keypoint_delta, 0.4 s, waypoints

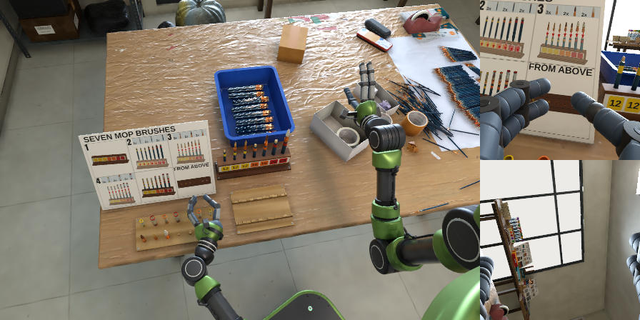R 393 752 763, -17 -26 95, 4 -97 -26, 126, tips 0 -75 146, 12 74 147, -12 74 147. L -100 1021 462, -30 1 95, 95 2 30, 20, tips 0 19 145, 12 -18 147, -12 -18 147. Base. Camera 1912, 3 85 52, 100 -3 0

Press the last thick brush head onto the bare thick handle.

R500500500500500500500500500t500500500i500500500m500500500 L407534382496495500488497495t500500500i500500500m500500500 B500500500
